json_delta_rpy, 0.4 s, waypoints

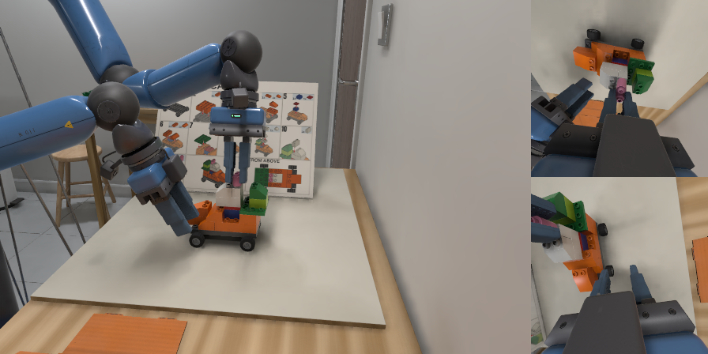R 488 -58 83, 40 15 -90, 10 -99 -12, 38. L 563 10 148, 3 -29 -96, 100 9 0, 15. Base. Camera 743 -614 396, -18 92 -36, 98 20 1

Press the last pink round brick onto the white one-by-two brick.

{"right": {"position": {"x": 0.0, "y": 0.0, "z": -0.1}}, "left": {"position": {"x": -0.6, "y": 4.5, "z": -3.3}, "grip": 0.00}}
